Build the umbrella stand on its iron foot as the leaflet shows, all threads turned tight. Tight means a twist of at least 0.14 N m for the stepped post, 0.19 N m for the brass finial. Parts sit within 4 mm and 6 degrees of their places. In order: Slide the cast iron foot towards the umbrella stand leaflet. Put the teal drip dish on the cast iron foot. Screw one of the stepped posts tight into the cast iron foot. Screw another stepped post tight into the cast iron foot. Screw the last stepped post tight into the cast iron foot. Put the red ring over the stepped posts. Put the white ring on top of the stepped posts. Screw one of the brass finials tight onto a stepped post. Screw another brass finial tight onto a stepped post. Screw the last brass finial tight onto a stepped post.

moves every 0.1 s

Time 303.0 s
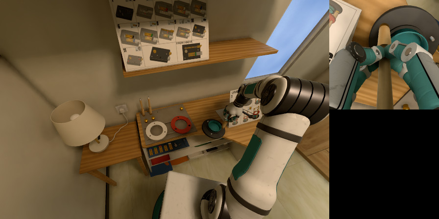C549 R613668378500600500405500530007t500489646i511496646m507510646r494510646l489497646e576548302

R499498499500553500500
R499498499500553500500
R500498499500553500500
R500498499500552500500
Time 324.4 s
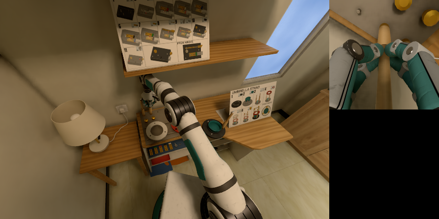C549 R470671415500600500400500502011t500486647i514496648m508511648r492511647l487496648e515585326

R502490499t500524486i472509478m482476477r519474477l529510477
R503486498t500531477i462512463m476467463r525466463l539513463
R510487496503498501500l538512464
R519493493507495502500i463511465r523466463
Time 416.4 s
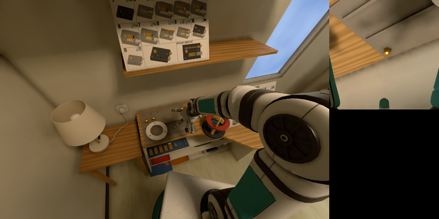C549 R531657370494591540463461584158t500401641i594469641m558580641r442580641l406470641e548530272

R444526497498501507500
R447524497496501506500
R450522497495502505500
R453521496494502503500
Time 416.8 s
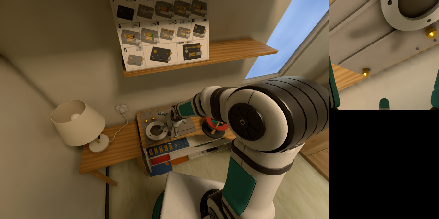C549 R508668369488593536469462587158t500401641i594469641m558580641r442580641l406470641e540534283

R454521496493502502500
R458522499491502501500
R465523501489501499500
R475523506486500496500
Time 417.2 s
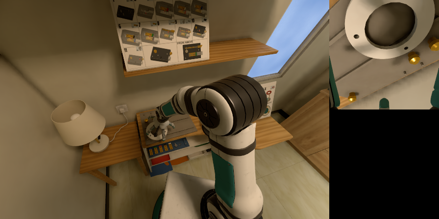C549 R490678368489597523472474593158t500401641i594469641m558580641r442580641l406470641e530541294

R484523509485500494500
R492518509487500494500
R497512506491500496500
R499505502496500498500
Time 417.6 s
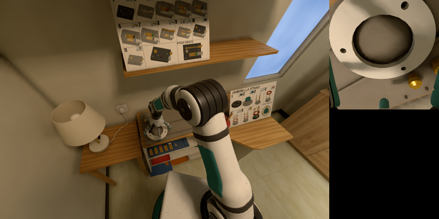C549 R485687371497600504471495596158t500401641i594469641m558580641r442580641l406470641e523552305

hold
R501499499
hold
hold
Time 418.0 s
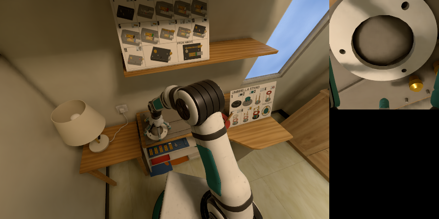C549 R485687372498600504471496596158t500401641i594469641m558580641r442580641l406470641e522553306

R501501499
R501503499499500500500t500501501i498501501m499498501l503501502
R501508499499500499500t500505503i495502503m497496503r502497503l506502503
R501513500499500499500l506502503
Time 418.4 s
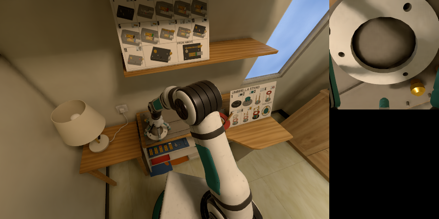C549 R485690372499600503471497596158t500404643i592470643m556578643r443579642l409471643e522554307

R501515500498500499500t500504503i496501503m498496503r503496503l505501503
R501513500t500503501i496501502m497496502r504495503l503501502
R501508499499500499500t500503501i496501502m497496502r504495503l503501502
R500503499t500503501i495502502m497496502r503496502l504501501
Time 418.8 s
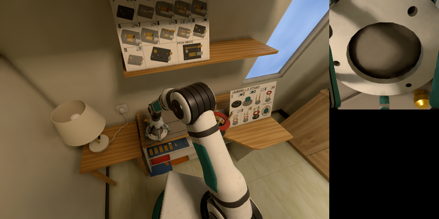C549 R485695372500600500471500596158t500408645i587472645m553573646r447574646l414472646e520558310

R500501499r502497501l504501501
Rt500502501i496501501m497495501r502496501l504501500
Rt500503501i498500501m497495501r503495501l501500501
Rt500504500m499500500r503496500
Rt500499500i497502501m499499500r501499500l504502501
Rt500505502i488504504m494492503r505493503l513505503
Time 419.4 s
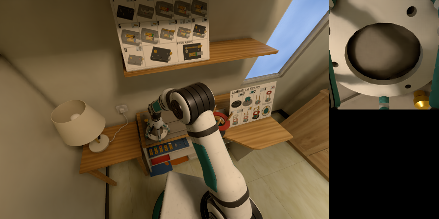C549 R485696372500600500471500596158t500410646i585472646m552571646r449570646l416473646e520558310

Rt500511504i480507505m488484505r511486505l520507504
Rt500515504i476508505m485480505r514481505l524507505
R501498499t500514504
R501496499
R502491499500501500500
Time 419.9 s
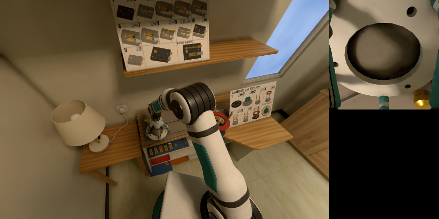C549 R486695372500600500471500596157t500412647i584473646m550569647r449569647l417473646e520558310

R507484499502504501500
R515477499505507502500i477506506
R528469498508513503500
R540465498510519504500
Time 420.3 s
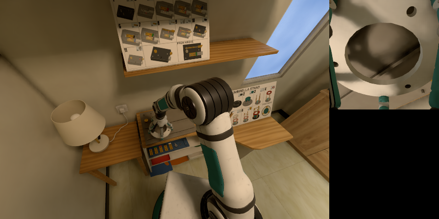C549 R494684372497600509486490599157t500412647i584473647m550569647r449569647l417473646e526550304

R547463498512523505500
R549463498513525507500
R550463497513525508500
R550463497512524509500
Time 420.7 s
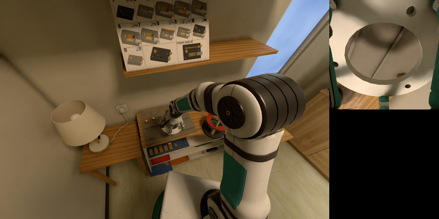C549 R515668372493595530525473593157t500412647i584473647m550569647r449569647l417473646e540536288

R551464498509523509500
R552465498506524508500
R553467498503524506500
R553468498501524505500i477506505r515483505l524506505
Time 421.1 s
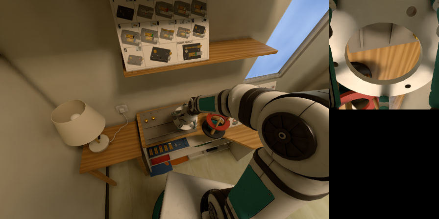C549 R538653372495592540559471575157t500412647i584473647m550569647r449569647l417473646e549530271

R553468498500524504500
R554468498499524504500
R554469499499524504500
R554471499499524504500
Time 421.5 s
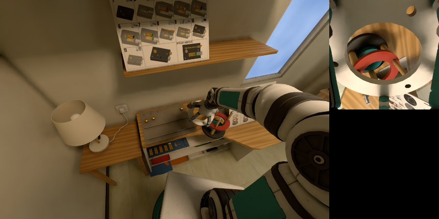C549 R561640371502592540584477549157t500412647i584473647m551569647r450569647l417473646e552528261

R552476501497523505500
R550483504493522505500
R547493509487520506500
R545502513483519507500
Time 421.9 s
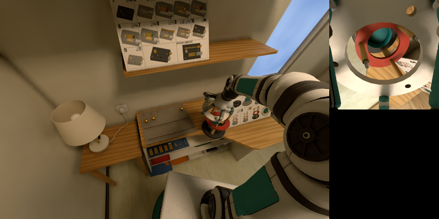C549 R582635374504597526597490522157t500412647i584473647m551569647r450569647l417473646e555529266

R541507515482518507500
R537507513483516505500
R528505509487512503500
R518502505491508501500
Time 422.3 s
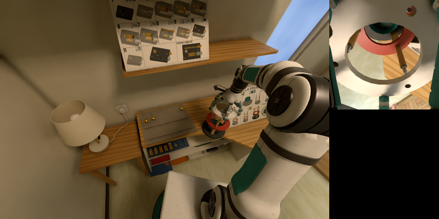C549 R595638378500600502600500502157t500412647i584473647m551569647r450569647l417473646e563536286

R508500501496504500500
R502500499499501500500
hold
R500499499i477506505l524505505
hold
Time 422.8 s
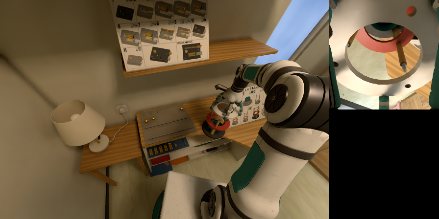C549 R597638378500600500600500500157t500412647i584473647m551569647r450569647l417473646e565537289

R500502499
R500505499
R500509499
R500510499
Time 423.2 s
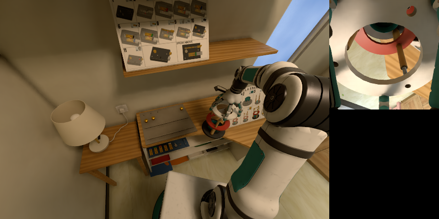C549 R596641378500600500600500500157t500412647i584473647m551569647r450569647l417473646e565538290

R500508499
R501504499
R501501499
hold
R500499499
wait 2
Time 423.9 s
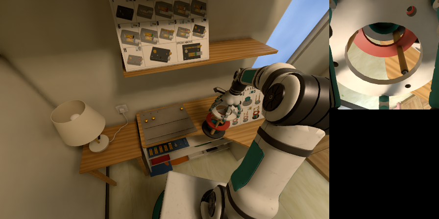C549 R596643378500600500600500500157t500412647i584473647m551569647r450569647l417473646e565538291

R501500499
R501502499
R500504499
R500504499
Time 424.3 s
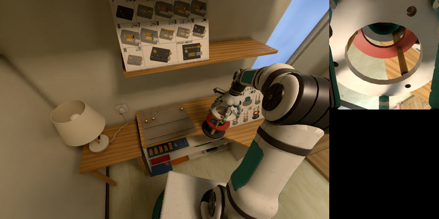C549 R596645378500600500600500500157t500412647i584473647m551569647r450569647l417473646e565538291

R500503499
R500502499i477505505r513483504l524504505
R500501498
hold
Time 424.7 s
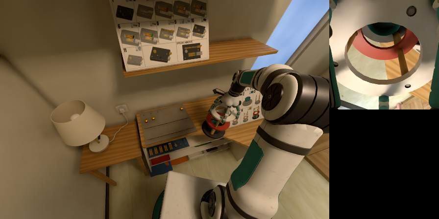C549 R596646378500600500600500500156t500412647i584472647m551569647r450568647l417472646e566539292

R501499499
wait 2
R500500499
R500502499
R500504499
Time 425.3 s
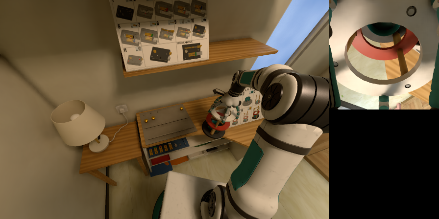C549 R596647378500600500600500500156t500412647i584472647m551569647r450568647l417472646e566539292

R501505499
R501504498
R500503498
hold
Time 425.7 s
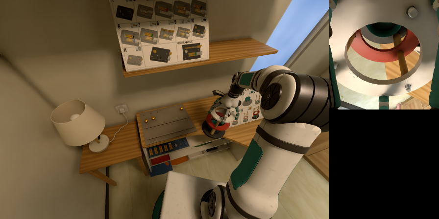C549 R596649378500600500600500500156t500412647i584472647m551569647r450568647l417472646e566539293

R500500499
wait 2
Rt500507502i489502503m493491503r507492503l512502503
Rt500499500i500500501m500500501r500500501l500500501
Ri501500500m500501500r500501500l499500500
hold
Rt500500501m500500501r500500501l500500501
Rt500499500i500499500m500500501r500500501
Rt500496498i504498498m503503499r497503499l496498499
Rt500493495i507498496m505507496r495507496l493498496
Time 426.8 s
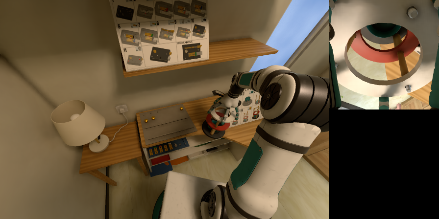C549 R596649378500600500600500500158t500408646i587471646m553572647r447572647l413471646e566539293

R501493499t500496497i505499497l494498496
R500486499500499500500t500506502i498501501m498498500r502498500l504502501
R498479500501497500500t500512504i492503503m494493502r506493502l510504503
R495476501503494500500t500513503i489504503m493490502r508490502l511504503
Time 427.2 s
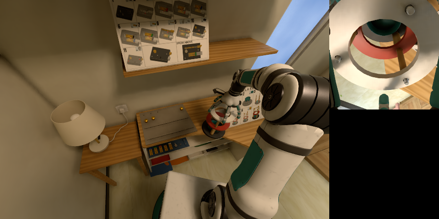C549 R596644379500600501600500502158t500410646i588471645m553573645r447573646l414472645e565538291

R490478503505486499500t500509501i491503502m495493501r506493501l508503501
R485484506507479498500t500503500i492503501m495493501r505493501l508502501
R481489508509474496500t500499500i492503500m495493500r505493500l508503500
R479492510510471495500t500501500i490503500m494492500r506491500l510503500
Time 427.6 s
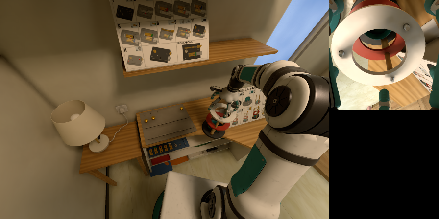C549 R590637382502599511595495530143t500418647i576475647m546563647r454563647l425475647e561535285

R478493509510470494500t500505500i490503500m493491500r506491500l510503500
R478493509510471493500t500509500i490503500m493491500r506491500l510503500
R478493509510472492500t500510500i489503500m493491500r507491500l511504500
R479494509510472491500t500510500i489504500m493491500r507491500l511504500
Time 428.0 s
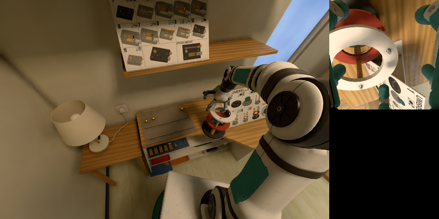C549 R580634387504596527572479566119t500427647i564479647m538552646r462552647l438480647e558532279

R479494510509472490500t500509500i489504500m493491500r507491500l511504500
R479495509509472489500t500509500i489504500m493491500r507491500l511503500
R480499509507472488500t500509500i489503500m493490500r507490500l511503500
R481505508505471487500t500509500i489503500m493490500r507490500l511504500
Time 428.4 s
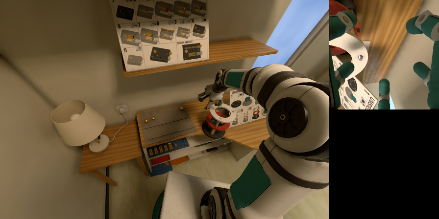C549 R571633392505591541533460585093t500438647i550484647m530542647r470541647l451484647e555531276

R482511508502471488500t500509500i489504500m493490500r507490500l511504500
R483515508500471488500t500510500i489504500m493490500r507491500l511504500
R483518509500471488500t500510500i488504500m494491500r504494500l511504500
R483518508500471488500t500511500i495501500m497496500r503495500l505502500
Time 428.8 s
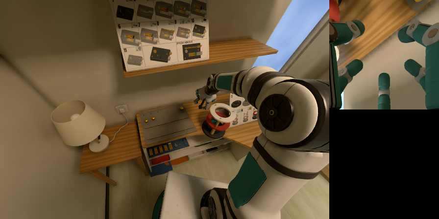C549 R563639396504590544485457589067t500451647i537488647m522530647r478530647l464488647e554533280

R483518507500471488500t500511500i495501500m498497500r503496500l505501500
R483517507500471488500t500511500i496501500
R483518508500471488500t500506500r501499500
R484518508500471487500t500506500i498501500
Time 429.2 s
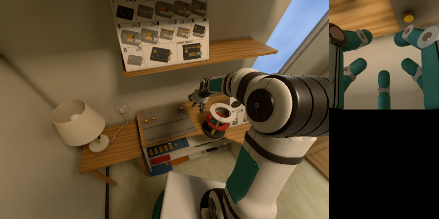C549 R555647400501590544441465573053t500463647i532489647m520527647r481527647l468489647e553535287

R485518508500472487500t500506498i492503497m495493497r504494497l508503497
R485518509501472488500t500503500i500501500m500499500r500500499l500501500
R487519511500471487500i501500500r499501500l499500500
R490519513499471487500m502503501
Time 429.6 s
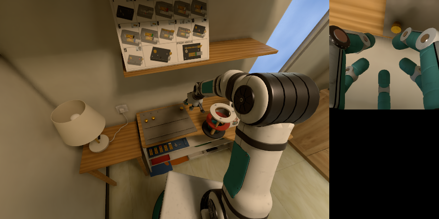C549 R548656405499590544411480540047t500468647i530491646m518525646r482525646l470491646e551539295

R491519514499471487500
R492519514499471487500
R492519514499471487500
R491519514499471488500
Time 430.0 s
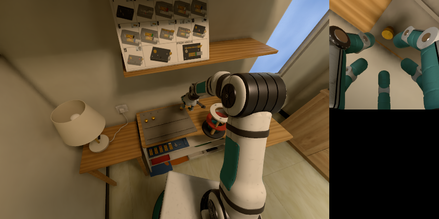C549 R544665411498591541400499497050t500467647i531490646m519527646r481526646l469490646e549545305

R491520514499471488500
R492520515499471488500
R492519515499471488500
R493518514497472489500
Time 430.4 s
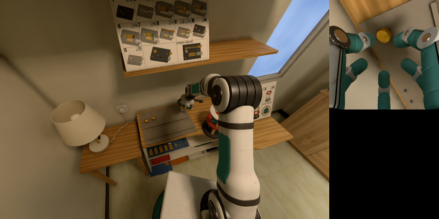C549 R540674418498592538412516455050t500467647i531490646m519527646r481526646l469490646e547553314

R494517514493478492500
R495517515488485495500
R497515515484492497500
R499513513482497498500
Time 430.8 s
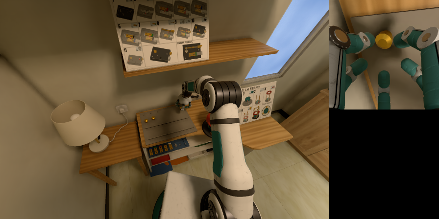C549 R538682425498598521428513432050t500467647i531490646m519527646r481526646l469490646e546567325

R500509509485500499500
R500506505490501499500
R501501501495500500500
hold
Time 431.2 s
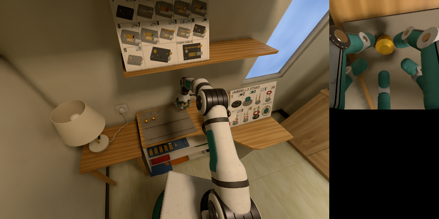C549 R538686427500600504428502430050t500467647i531490646m519527646r481526646l469490646e546579332

R501499499500500500500
hold
hold
R501500499
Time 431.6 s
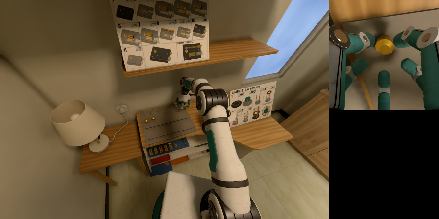C549 R538686427500600504428502430050t500467647i531490646m519527646r481526646l469490646e545580332

R501503499t500503499i499500500m499499500r501499500l501500500
R501508499499500500500t500506499i496501500m497496500r503497500l504501500
R501511499498500500500
R501513500498500500500t500505500i496501500m497496500r502497500l504501500
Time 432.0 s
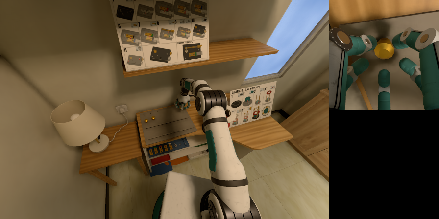C549 R538689427500600502428501430042t500472646i528491646m517524646r483524646l472491646e545583333

R501513500t500504500i496501500m497496500r502496500l504501500
R500509499499500500500t500504500i496501500m497496500r502496500l504501500
R500505499t500504500i496501500m497496500r503497500l504502500
Rt500504500i496501500m497496500r503497500l504502500
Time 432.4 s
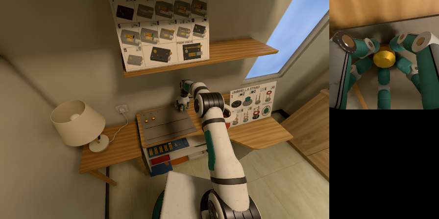C549 R538694427500600500428500430032t500477646i524492646m514520647r485520646l476492646e545587335

R501500499500501500500t500504500i496501500m497496500r503497500l504502500
Rt500499500i496502500m499498500r502496500l505501500
Rt500499500i496502500m500500499r502496500l505501500
Ri500501500m500500499r500499500l505501500
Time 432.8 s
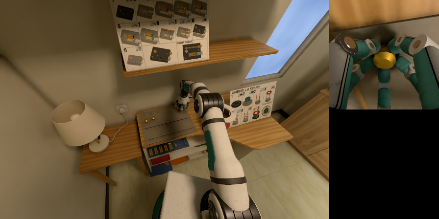C549 R538694427500600500428500431028t500478647i521493647m513518647r487518647l480494647e545587335

Rt500512495i485505492m490486492r509487492l515505492
Rt500521489i473509482m482476482r516478482l526508482
R501496498t500522487i470510479m481474479r518476479l529509478
R501491498i471509480r517476481
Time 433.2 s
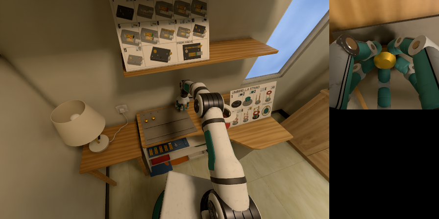C549 R538694427500600500428500431024t500481646i520494646m512517646r489516645l482494646e545587335

R505481496503499500500r517477481l527509480
R509473493507499500500t500520488
R516464490511499499500t500521486i470510478m481473478r518475479l529510478
R521460485514499499500t500525483i466511473m478470472r520472474l533511473
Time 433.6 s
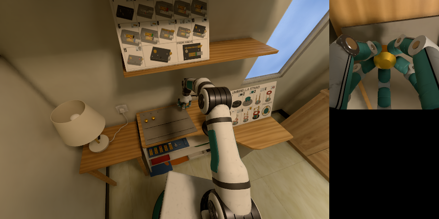C549 R541684425501600510429507430023t500481646i519494646m512517646r489516645l482494646e547573328

R525456482518499499500t500527481i463512469m476467468r522469470l536512469
R528454481520498499500t500527481
R531453479518498499500i463512469
R534454477515499498500
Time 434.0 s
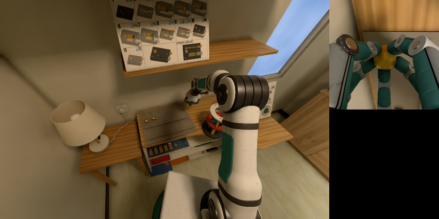C549 R553664418501593537431527433023t500482645i519494646m512517646r489516645l483494646e552549310

R538458476510499497500
R540461475504499496500
R542464474500499495500
R543464473498499495500
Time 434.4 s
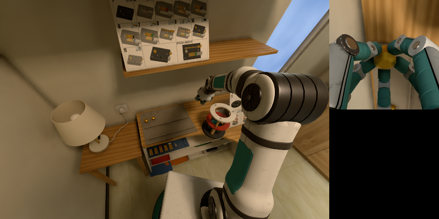C549 R570647408506589546434537435023t500482645i519494646m512517646r489516645l483494646e557538293

R543465472498499495500
R543466472497500496500
R542471473494500497500
R541478473491499499500
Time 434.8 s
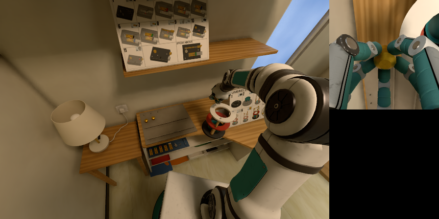C549 R589633396510590542437538433023t500482645i519494646m512517646r489516645l483494646e559533281

R539487474486499501500m476466467
R537495474482499503500
R535501475480499505500
R532503476479499506500
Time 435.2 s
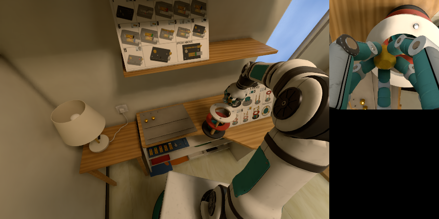C549 R604630385506598520437519425023t500482645i519494646m512517646r488516645l483494646e564535284

R526503481482499505500
R518502486488499503500
R510501492493499501500
R504500496
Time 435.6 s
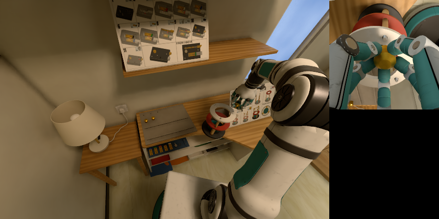C549 R612632378500600501438501422023t500482645i519494646m512517646r488516645l483494646e570539290

hold
hold
hold
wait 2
R499499499
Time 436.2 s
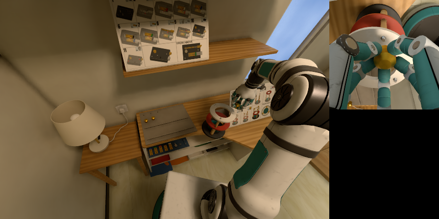C549 R613632378500600500438500422023t500482645i519494646m512517646r488516645l483494646e570539290

hold
hold
hold
R501504499
R501509500
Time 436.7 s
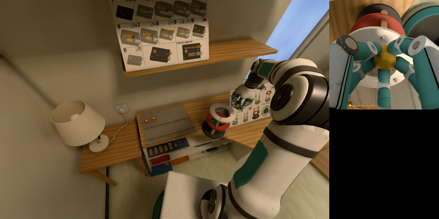C549 R612633378501600500438500422023t500482645i519494646m512517646r488516645l483494646e570539291

R500514500500500501500
R500516500
R500512500
R500507499i463511469m476466466l535513470
